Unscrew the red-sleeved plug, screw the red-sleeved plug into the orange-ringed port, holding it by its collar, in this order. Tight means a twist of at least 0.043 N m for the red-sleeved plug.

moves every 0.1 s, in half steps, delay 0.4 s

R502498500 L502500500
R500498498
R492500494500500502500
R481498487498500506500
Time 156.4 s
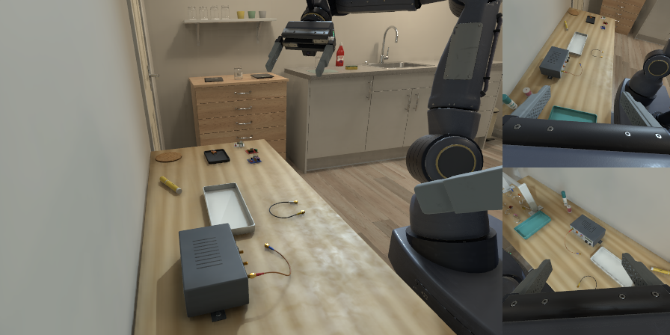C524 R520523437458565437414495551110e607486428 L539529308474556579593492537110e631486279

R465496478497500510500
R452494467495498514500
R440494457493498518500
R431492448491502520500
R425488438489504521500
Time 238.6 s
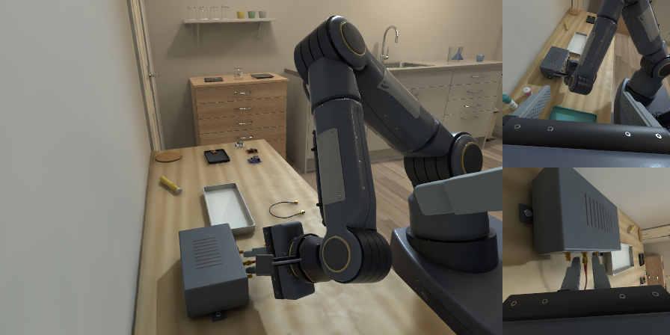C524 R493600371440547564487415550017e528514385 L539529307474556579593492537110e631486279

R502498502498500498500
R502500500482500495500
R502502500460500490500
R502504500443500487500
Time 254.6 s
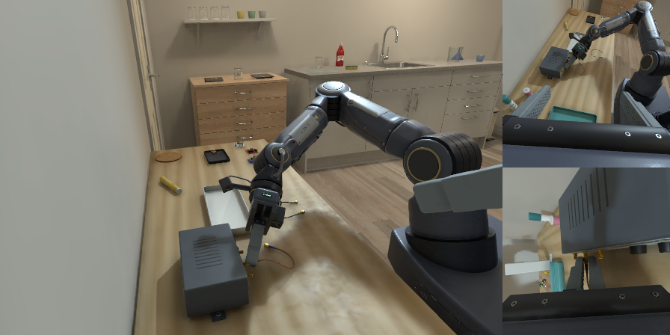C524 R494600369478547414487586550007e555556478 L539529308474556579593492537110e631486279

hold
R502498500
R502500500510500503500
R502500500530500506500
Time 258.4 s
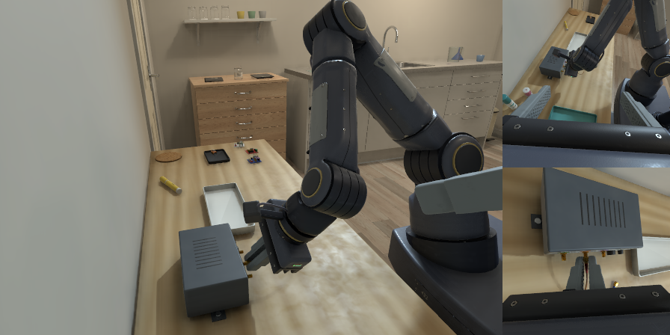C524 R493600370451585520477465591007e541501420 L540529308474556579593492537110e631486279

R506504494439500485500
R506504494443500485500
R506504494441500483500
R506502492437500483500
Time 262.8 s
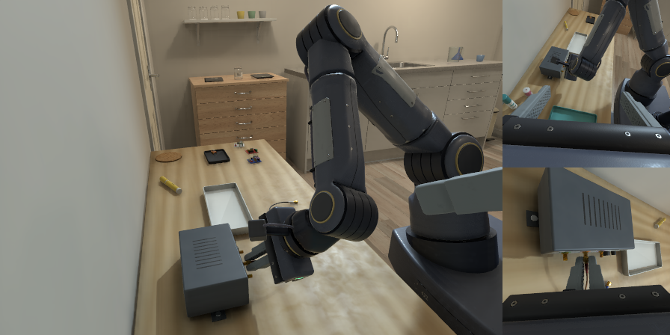C524 R493600371447578534478449583007e534505411 L540529308474556579593492537110e631486279

R506504494425502480500
R506504494431502482500
R506504494437502485500
R506504494443500485500
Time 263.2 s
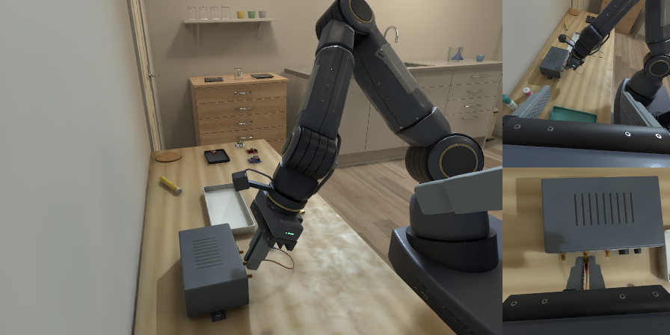C524 R493600370461591485474505597007e548501434 L539529308474556579593492537110e631486279

R506504492439500483500
R506502492435500483500
R506500492441500485500
R504500494449498485510
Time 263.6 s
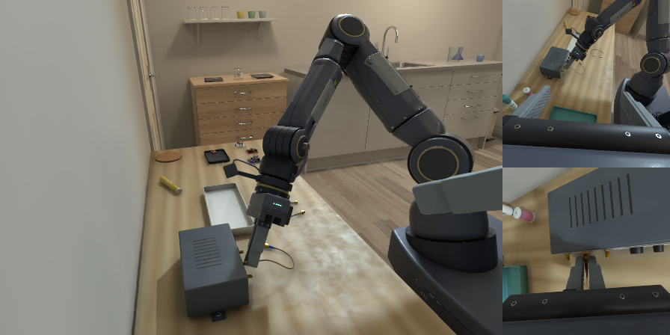C524 R493600369470577444478552583007e551515457 L539529308474556579593492537110e631486279

R504500494468498490500
hold
hold
hold
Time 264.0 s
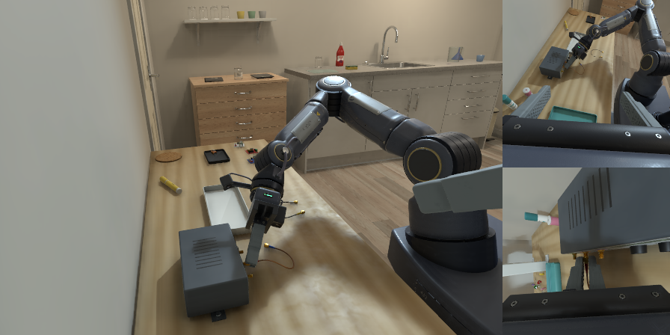C524 R494600369478549416486584552007e555554478 L539529308474556579593492537110e631486279

hold
hold
R502498500
hold
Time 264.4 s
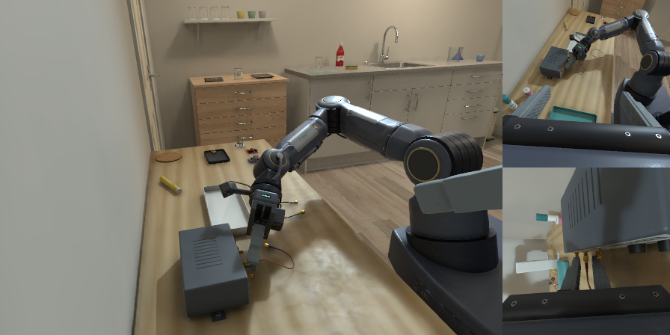C524 R494600368479545413488587548017e555558479 L539529308474556579593492537110e631486279

hold
R502500500522500505500
R502502500544500510500e476364459
R504502500557500515500e474326427
R502502502565500515500
R502500502567500516500
R500498504565500515500
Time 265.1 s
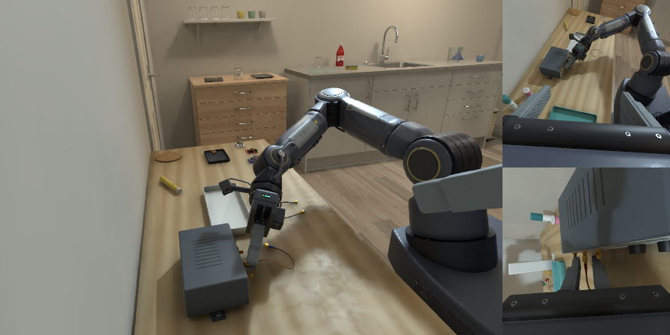C524 R494600369477557421485578561017e553544475 L539529308474556579593492537110e631486279

R500496506563500515500e497404376
R500496506563500515500
R500498506567500518500
R500498504571502518500
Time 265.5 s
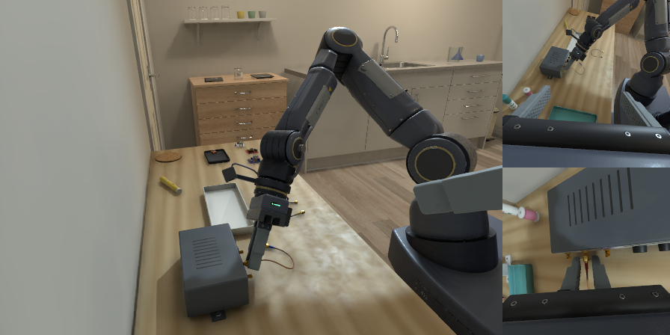C524 R494601369469584456477539589017e550508448 L539529308474556579593492537110e631486279

R500498504575502518500e431518404
R500498502579500520500
R502498502577500518500
R504498502573500516500
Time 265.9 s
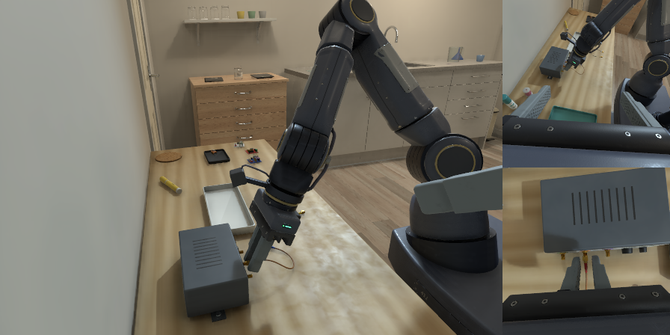C524 R493601370457590499475490596017e545500428 L539529308474556579593492537110e631486279

R504498504571500516500
R504498502563500513500
R504498500550500511483
R504498502526500505500
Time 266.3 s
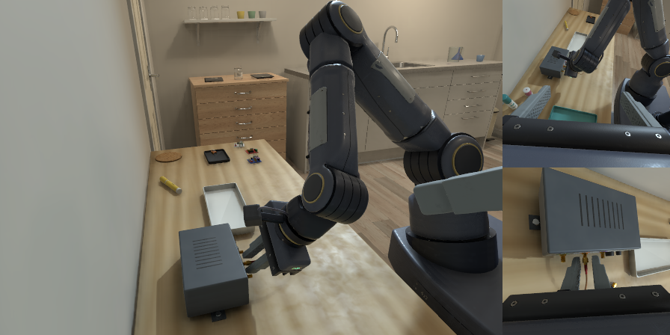C524 R493600371445570545481437575017e532507403 L539529308474556579593492537110e631486279

R504500502510500503500
hold
hold
hold
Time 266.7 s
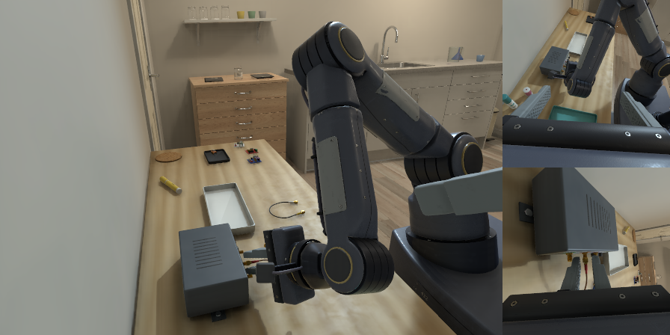C524 R493599371440546565487414549017e528514385 L539529307474556579593492537110e631486279

R502500502492500498500
R502500502474500495500
R502502502454500490500e512468581
R502504502441500485500
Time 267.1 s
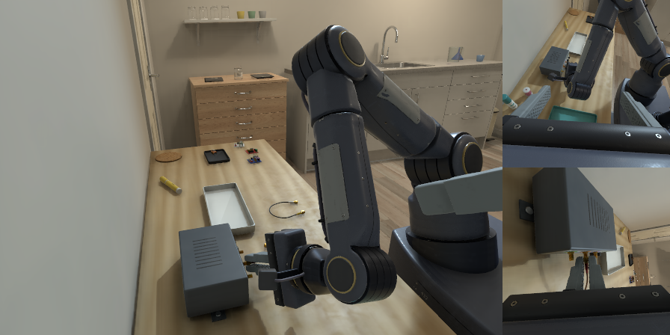C524 R493600371439545566488413548007e528515385 L539529308474556579593492537110e631486279

R502504500433502482500
R502504498429502482500
R502504498427500482500
R504506498423500482500
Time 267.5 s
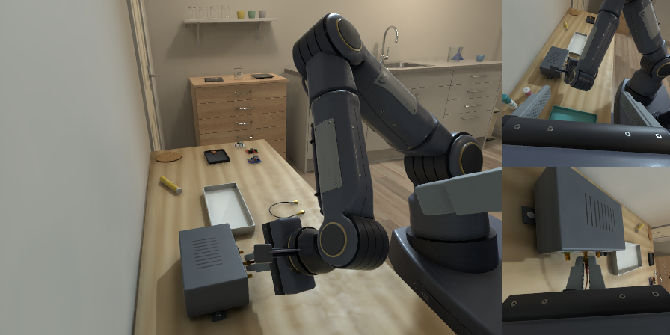C524 R493600371444567548481433571007e530508400 L540529308474556579593492537110e631486279

R504504496425500480500
R506504496425500480500e549508593
R506504494427502480500
R506504494433502482500
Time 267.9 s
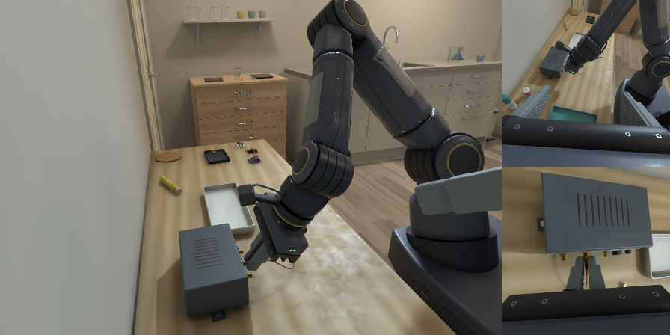C524 R493600370455589504475483595007e543501426 L540529308474556579593492537110e631486279

R504504494439500485500
R504504492441500485500
R504502492437500483500
R504500492437500483500
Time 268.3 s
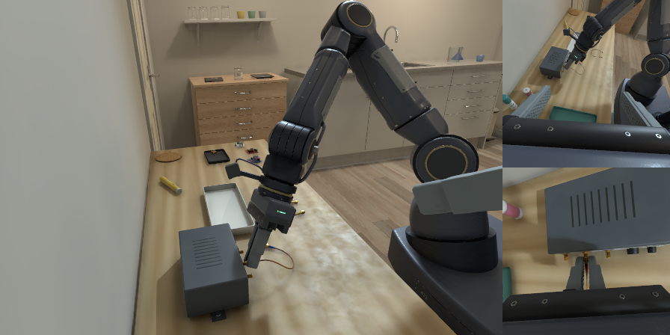C524 R493600369467584456477538590007e551506447 L539529308474556579593492537110e630486279

R504500492443500485500
R504500494458500490510
R504500494
hold
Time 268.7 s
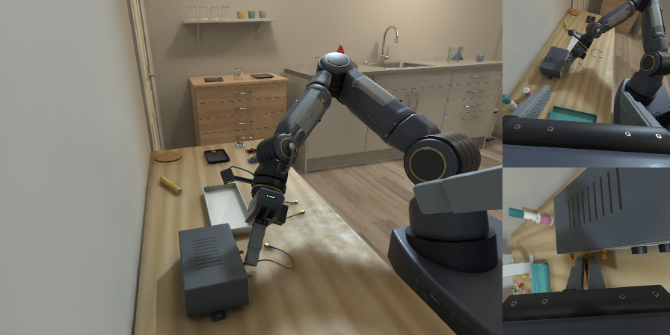C524 R493600369476559423484575564007e553540473 L539529308474556579593492537110e631486279

R504500494500498498500
hold
hold
R502502500512500503500
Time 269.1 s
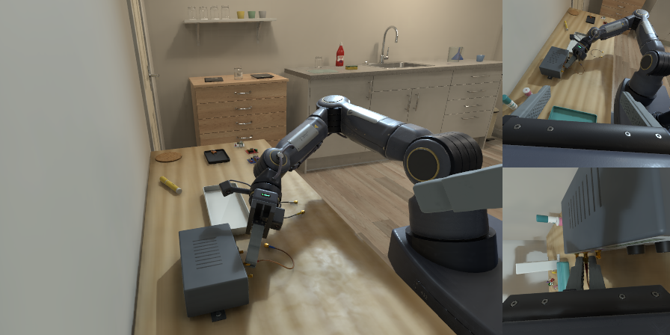C524 R493600369478545414487586549007e556558479 L539529308474556579593492537110e631486279

R502502500532500508500
R502502500551500513500
R504502500563500515500
R502502502565500515500
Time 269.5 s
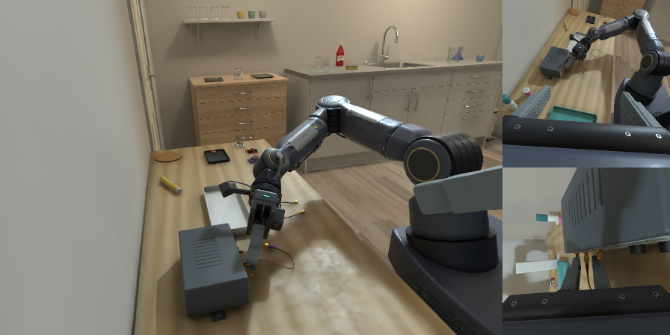C524 R494600369478548415487585551017e555556478 L539529308474556579593492537110e631486279

R500498504561500515500
R500496506557500513500e501392378
R502498506559500513500
R502498504561500515500e483458407
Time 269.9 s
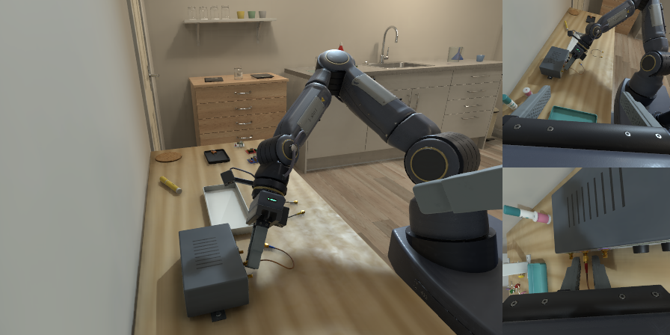C524 R494601368472576441479555581017e550518458 L539529308474556579593492537110e631486279

R500496504567500518500
R500498504573502518500
R500498504577502518500
R502498504579500520500
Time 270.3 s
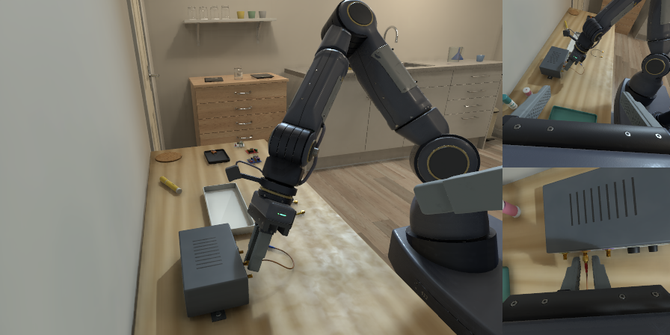C524 R494601370463590478475513596017e549500435 L539529308474556579593492537110e631486279

R502496504575500518500
R502498502575500516500
R504498502569500516500
R504498502561500513500e468552394
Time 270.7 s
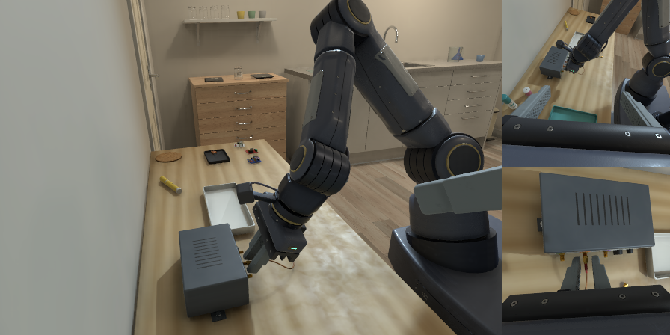C524 R493600371450582526478459588017e538502414 L539529308474556579593492537110e631486279

R504498502546500510483
R504500502522500505500
hold
hold
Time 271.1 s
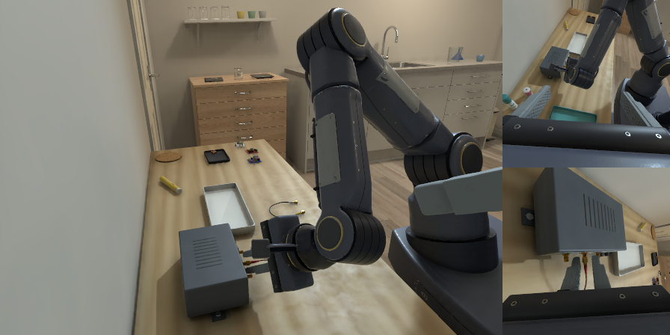C524 R493599371441553561486419557017e529511389 L539529308474556579593492537110e631486279

hold
hold
R502500502492500498500
R502500502472500493500
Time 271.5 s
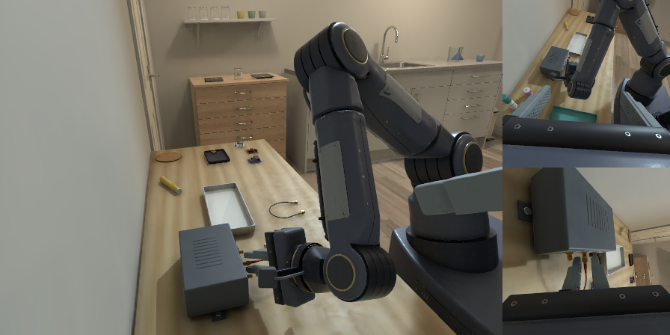C524 R493600371439545565488414549007e528514384 L539529308474556579593492537110e631486279

R502502500453502487500
R502504500437502485500
R502504500431500484500
R502504498425500482500
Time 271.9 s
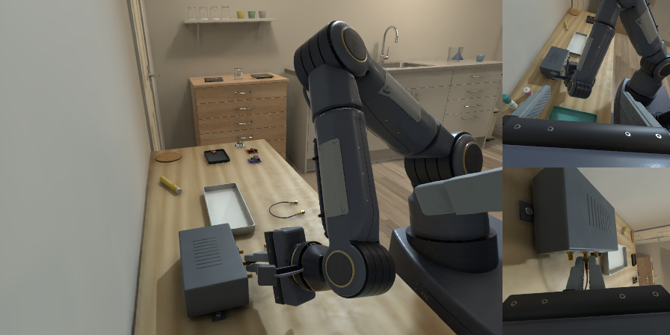C524 R493600371441552561485418556007e529512389 L539529307474556579593492537110e631486279

R504504498427502482500
R504504498425502480500e558484609
R504504496425500480500
R506504496429500482500
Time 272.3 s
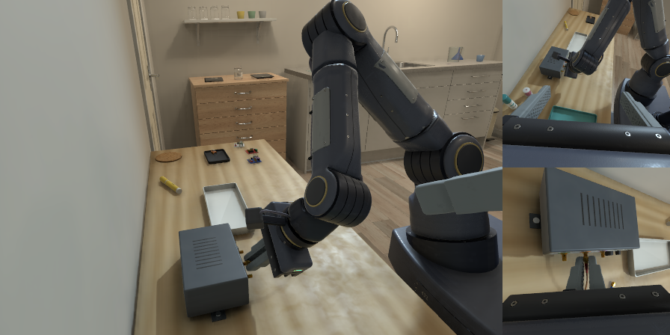C524 R493600370450582526477458588007e538502414 L540529308474556579593492537110e631486279

R506504494433500482500
R506504494435502483500
R506504494441502485500
R506504494441500485500
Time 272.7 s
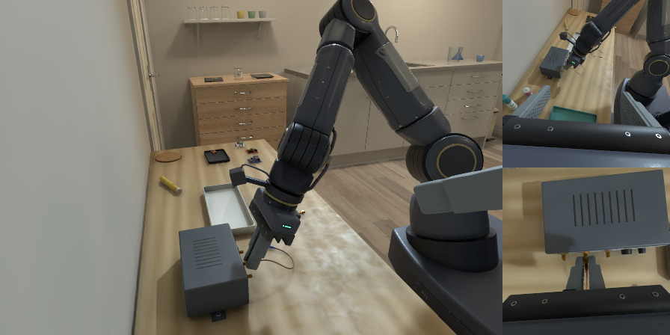C524 R493600370462590477475514596007e549500435 L539529308474556579593492537110e630486279

R504502492439500483500
R504500492439500483500
R504500492443500485500
R504500494458500490510
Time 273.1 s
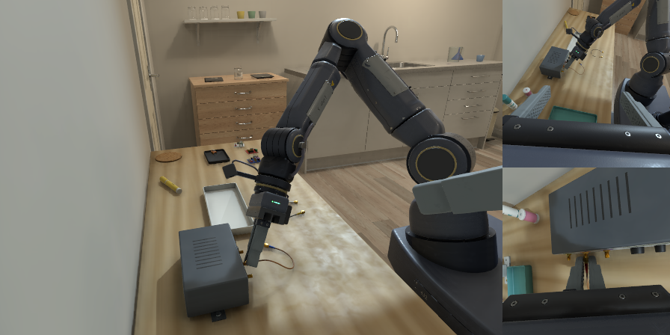C524 R493600369471574439479558579007e551518460 L539529308474556579593492537110e631486279

R504500494480498495500
hold
hold
hold
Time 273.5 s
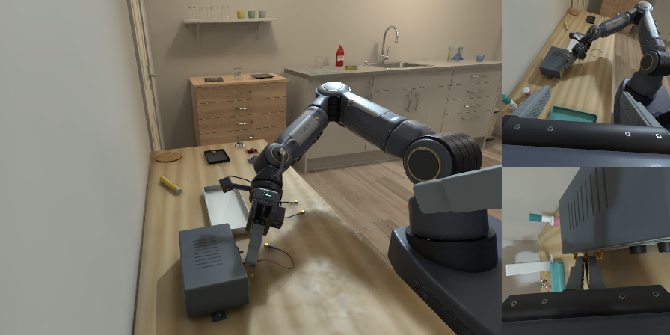C524 R493600369477547414487586550007e555555478 L539529308474556579593492537110e631486279

hold
hold
hold
R502500500522500505500
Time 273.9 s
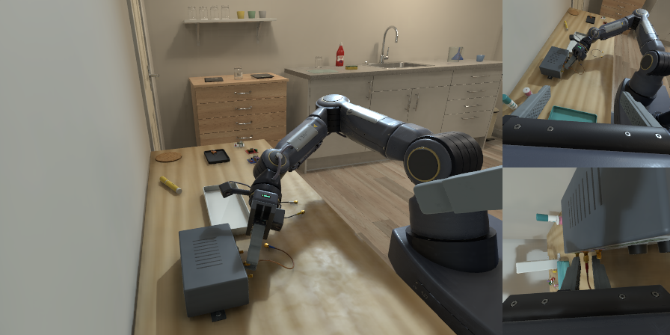C524 R494600368479545413488587548017e555557478 L539529308474556579593492537110e631486279

R502502502544500510500e476360455
R502502500559500513500e474320421
R502502500567500516500
R502500502565500515500
R502498506559502515500
R500498506559500515500e499404378
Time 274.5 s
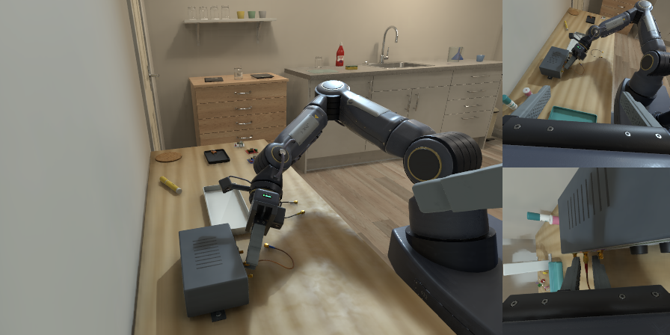C524 R494601369476560424483575565017e551534470 L539529308474556579593492537110e631486279

R500496504559500515500
R500498506563500515500
R500496504569502516500
R500498504575502518500e435512408
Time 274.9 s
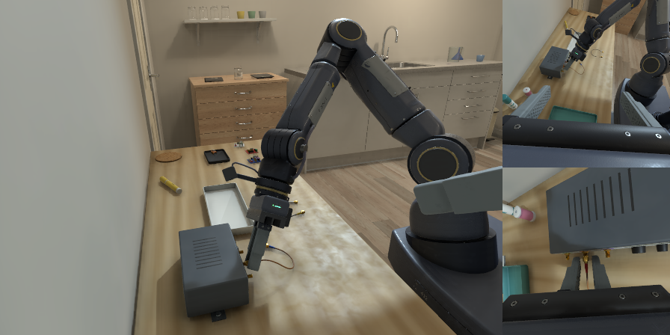C524 R494601369467585459477535591017e550503442 L539529308474556579593492537110e631486279

R500498502579500520500
R500498504577500518500
R502498502575500518500
R504498502573500516500
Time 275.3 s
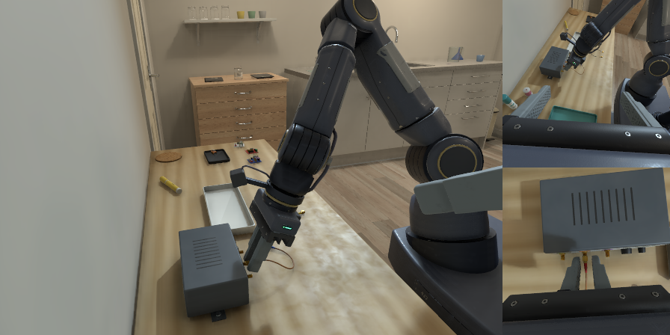C524 R493601370456590502476486596017e542500423 L539529308474556579593492537110e631486279

R504498502565500513500
R504498502553500513483
R504498502534500508500
hold
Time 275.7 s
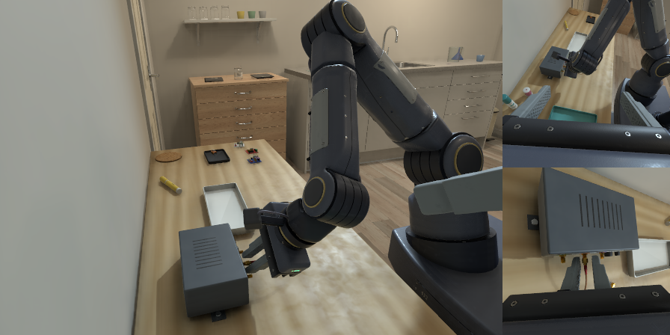C524 R492600371444568547482435574017e531508397 L539529308474556579593492537110e631486279

hold
hold
hold
R502500502498500500500
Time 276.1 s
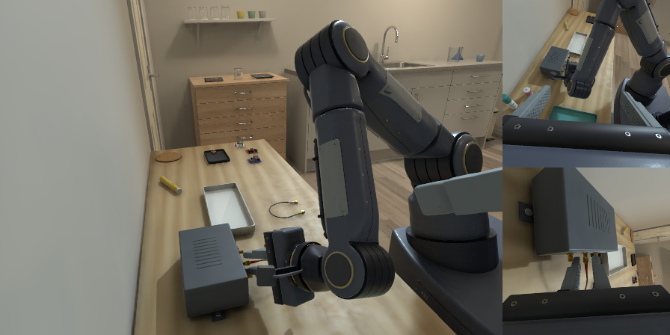C524 R493600371440545566488413548016e529514384 L539529307474556579593492537110e631486279

R502500502480500495500
R502502502460500490500e510470573
R502504502443500485500
R502504500435500485500
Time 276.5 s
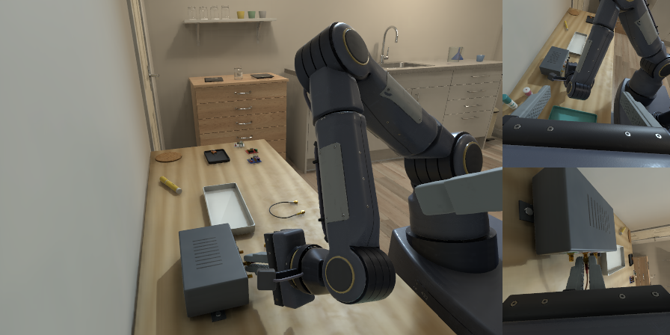C524 R493600371440545566488413549007e529514384 L539529307474556579593492537110e631486279

R502504500429502482500
R504504498427502482500
R504504498425500482500
R504504496425500482500
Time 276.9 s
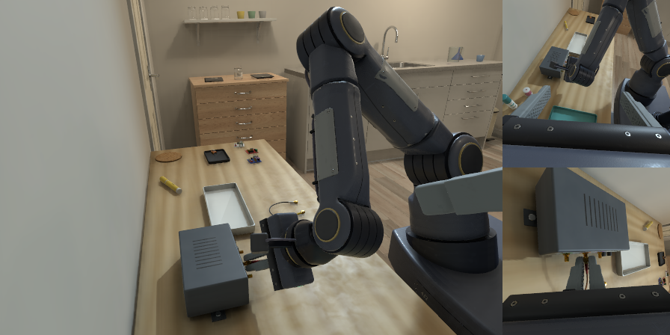C524 R493600371445572542480440577007e533506404 L540529308474556579593492537110e631486279

R506504496425500480500e549502595
R506504494425500480500
R506504494431502482500
R506504494441502485500
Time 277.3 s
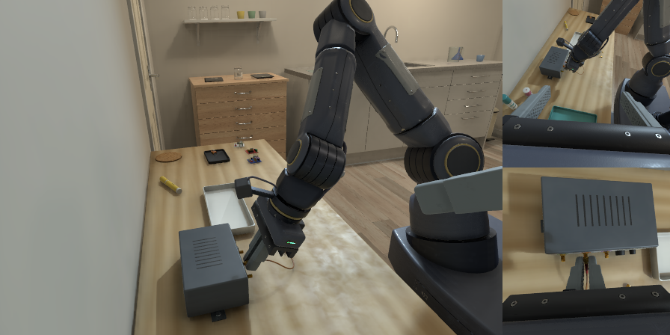C524 R493600370457590496475492597007e546499428 L539529308474556579593492537110e631486279

R506504494443500485500
R506502492439500483500
R506502492437500483500
R506500492439500485500
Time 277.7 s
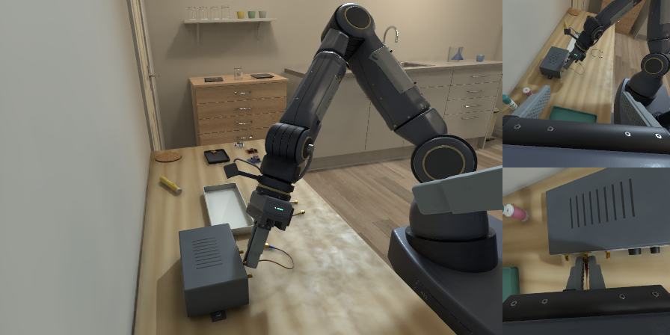C524 R493600369468581451478543587007e551508449 L539529308474556579593492537110e631486279

R504500494451500487510
R504500494472498493500
hold
hold
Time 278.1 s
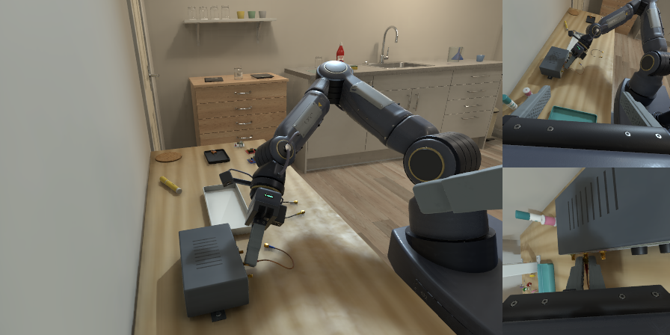C524 R493600369476555420485579559007e553545475 L539529308474556579593492537110e631486279

hold
hold
R502500500524500505500
R502502502548500511500e475350449
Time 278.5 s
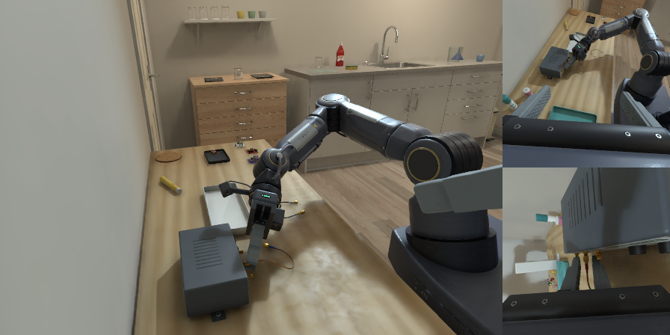C524 R494600368478545414487586549017e555557478 L539529308474556579593492537110e631486279

R502502500567500516500e473312414
R502504502575500516500e476318383
R502500504579500518500e479344369
R500498506575502518500e480394381
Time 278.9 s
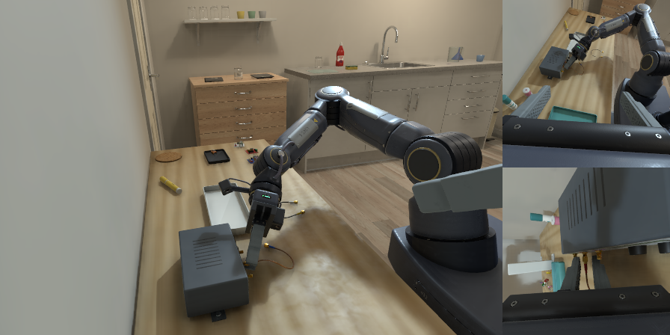C524 R494600369477559422484576562017e552541473 L539529308474556579593492537110e631486279

R500496506569502518500
R498496506559500515483
R500496504536500510500
R502498502514500505500
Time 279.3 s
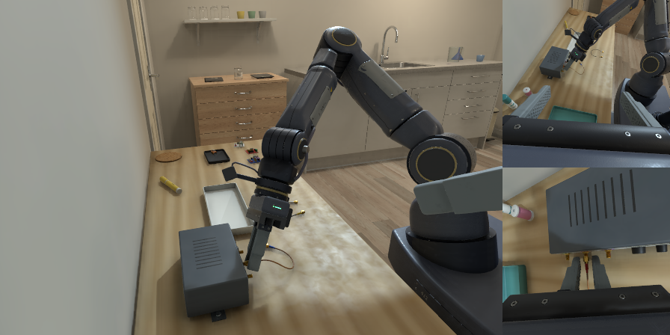C524 R494601369467587464476529593017e547510448 L539529308474556579593492537110e631486279

hold
R502500500500500500500
hold
hold
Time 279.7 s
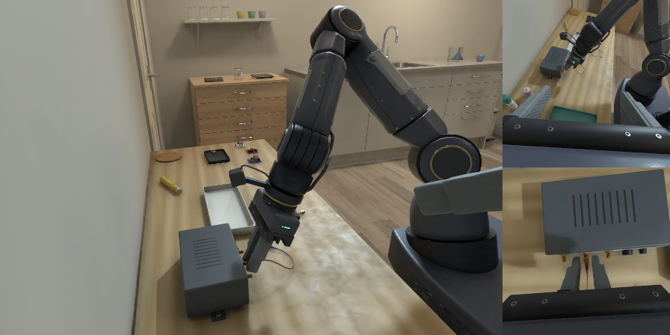C524 R493601370459591489475500597012e544505437 L539529308474556579593492537110e631486279

R502500500490500497500
R502500498480500495500
R502500498470500492500
R502500498466500490500e516518547
R502500498464500490500
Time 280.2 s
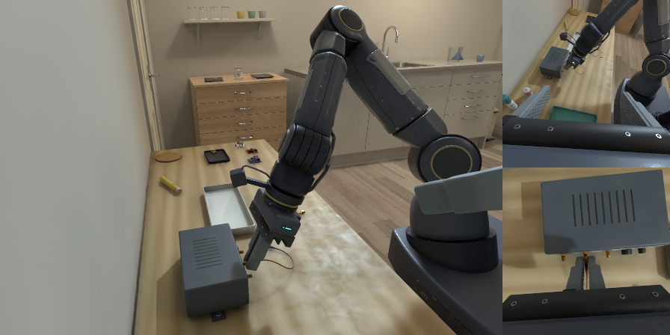C524 R493601370459591489475501597007e544505437 L539529308474556579593492537110e631486279

R502500498462502492500
R502500498466502492500
R502498498474500493500
R502498498484500495500
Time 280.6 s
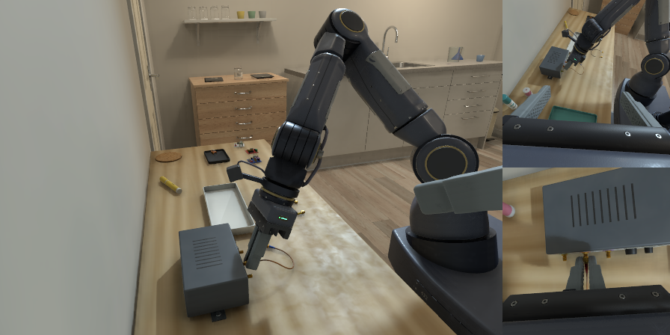C524 R493601369465588470476523594008e548508447 L539529308474556579593492537110e631486279

hold
hold
R502498500498500502516
hold
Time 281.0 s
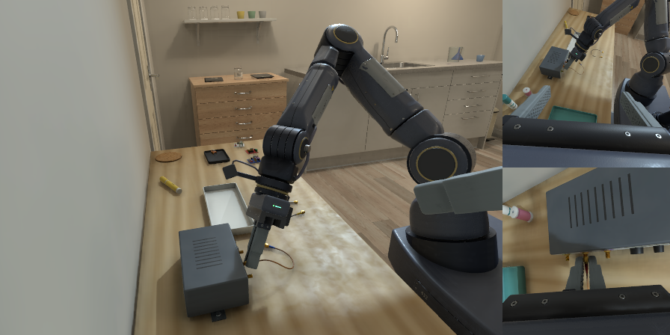C524 R493601369470582451478544587008e549516456 L539529308474556579593492537110e631486279

hold
hold
hold
R504492504
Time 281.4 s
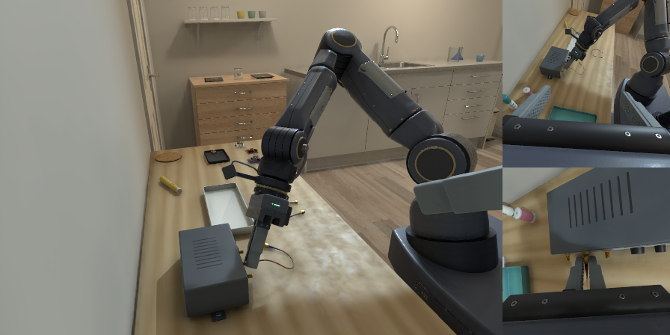C524 R493601369469581450478545586008e549516456 L539529308474556579593492537110e631486279

R509480513
R515466521504500500500
R520452529508500500531
R524438537514500501500
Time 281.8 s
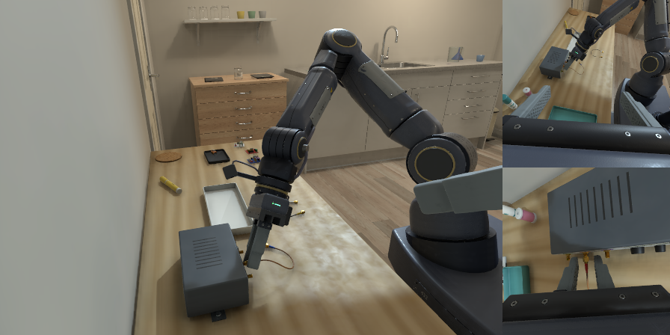C524 R493600369469581449478546586024e550516457 L539529308474556579593492537110e631486279

R528430546520498501500
R532426548524498501500e577456490
R532426546526498499500
R528434540524498499500
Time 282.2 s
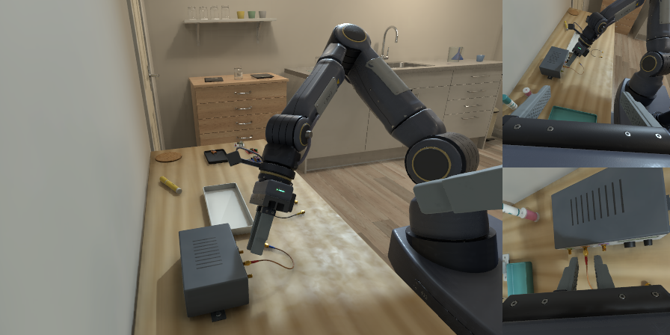C524 R496592374469582453478542588024e561510458 L539529308474556579593492537110e631486279

R522446533520498501500
R513470521512500501500
R506488508
hold
